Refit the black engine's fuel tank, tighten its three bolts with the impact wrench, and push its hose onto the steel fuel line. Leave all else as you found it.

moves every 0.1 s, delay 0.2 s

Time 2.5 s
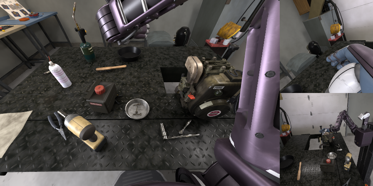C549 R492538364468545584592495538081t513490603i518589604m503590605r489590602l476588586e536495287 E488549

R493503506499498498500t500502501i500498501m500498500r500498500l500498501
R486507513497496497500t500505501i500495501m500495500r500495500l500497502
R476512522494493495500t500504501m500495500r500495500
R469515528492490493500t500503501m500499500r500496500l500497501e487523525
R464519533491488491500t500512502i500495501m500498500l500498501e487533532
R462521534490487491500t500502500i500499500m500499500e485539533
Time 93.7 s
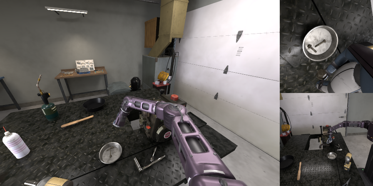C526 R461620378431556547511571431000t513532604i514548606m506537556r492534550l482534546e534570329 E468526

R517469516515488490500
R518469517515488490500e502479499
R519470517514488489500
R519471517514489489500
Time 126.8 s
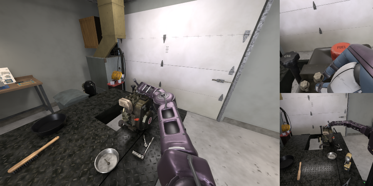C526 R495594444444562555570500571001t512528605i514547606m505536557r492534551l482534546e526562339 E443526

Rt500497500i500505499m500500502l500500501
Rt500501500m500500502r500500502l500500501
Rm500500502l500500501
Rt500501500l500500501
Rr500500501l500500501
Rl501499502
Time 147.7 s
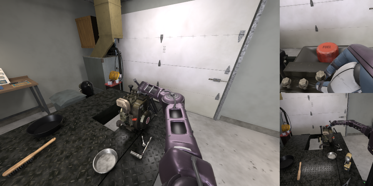C526 R497595439447568550569500573000t513531605i514546606m506537556r492535550l482534546e534562338 E442526

Rt500503499i500497499
Rt500501500i500499500
Rt500498500i500502500
Rt500496500i500504500
Rt500491500i499510499m500500502r500500501l500500501
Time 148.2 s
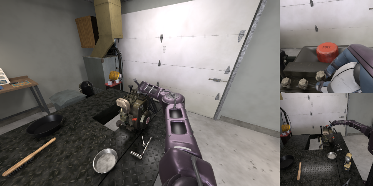C526 R497595439447568550568500573000t513530605i513547606m506537556r492535550l482534546e534562338 E442526

Rm500499503r500499502l500499502
Ri499505500m500499503r500499504l500499503
Rt500500499m500499503l501499502
Rt500501500m500500502l501500502
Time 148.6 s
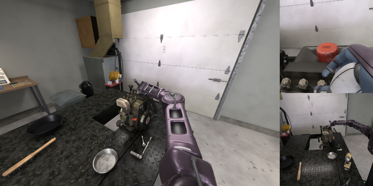C526 R497595439447568550568500573012t513522605i513556605m506536558r492534552l482533547e534562338 E442526

Rt500501500m500500502r500500502
Rl500500501
Rm499501501
hold
Rm500501501
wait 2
R502491496
R504483494
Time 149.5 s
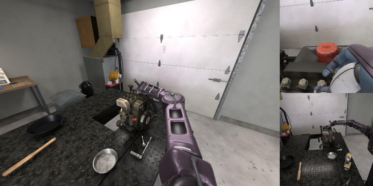C526 R497595439447568550568500573012t513522605i512556606m506537562r492534556l482533550e534562338 E442526

R506479493
R505482493
R503488495
R501495497
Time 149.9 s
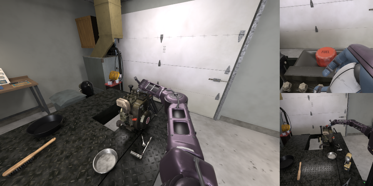C526 R499589438447568550569500573012t513522605i512556606m506537562r492534556l482533550e537561337 E442526

hold
hold
hold
hold
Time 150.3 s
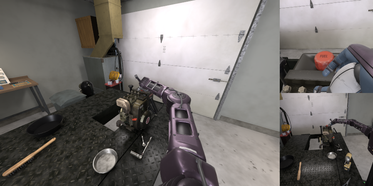C526 R499587437447568550568500573012t513522605i512556606m506537562r492534556l482533550e538561337 E442526

Rt500497501i500505501m499500504r500500501
Rt500487502i500515502m499503518r500497509l500499504
Rt500476500i502524500m498521535r498510533l501500522
Rt500473498i502525497m498541536r497539545l498520539
Rt500479497i505518497m499548523r497553534l493550532
Rm500530507r500542512l493552513
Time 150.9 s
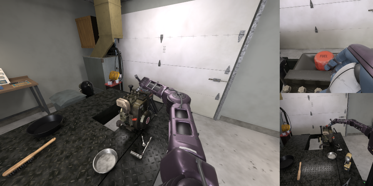C526 R499587437447568550568500573055t512500606i514580606m503556598r490543591l483534574e538561337 E442526

Rm500516500r501523499l497531498
Rm500506499r500510498l500511496
Rl500505497
Rl500504498 E504503
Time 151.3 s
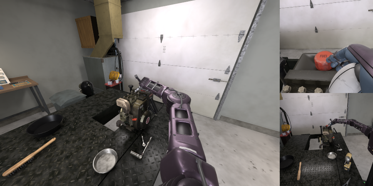C526 R499587437447568550568500573081t512489603i517587605m503589605r490588602l476584588e538561337 E442526

Rr500501500 E523517
E554541
E589567
E616587
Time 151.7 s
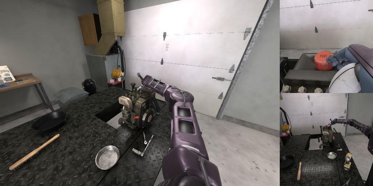C528 R509587437449568553572500570081t512489603i518588605m503590605r489590602l476587586e543560335 E445528

E627595
E622591
E599574
E563548
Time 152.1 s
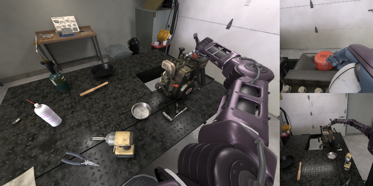C551 R615578405483568571597500524081t512489603i518588605m503590605r489590602l476588586e592551300 E475551

hold
hold
hold
hold
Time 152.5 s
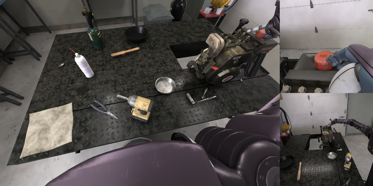C560 R649574378498568573600500502081t512489603i518588605m503590605r489590602l476588586e605548281 E487560

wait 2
R492494501500501504500
R485489504501502508500e496490505
R477482508502504513500e493487508
R472477510503505516500
